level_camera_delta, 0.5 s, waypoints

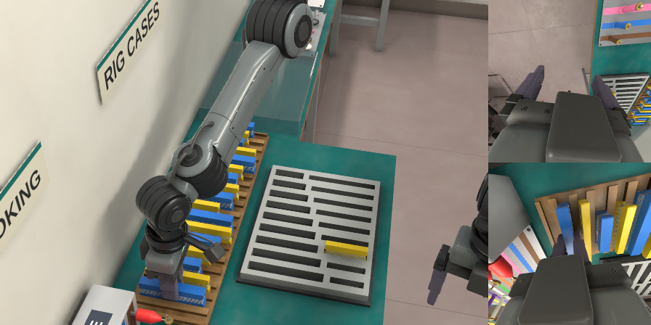R -120 912 727, 0 100 0, 22 0 97, 18. L 320 725 546, 0 100 0, -88 0 48, 94. Base. Camera 953, 1 65 76, 100 -1 0

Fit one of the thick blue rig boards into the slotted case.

R502474501500500500482 B500500500
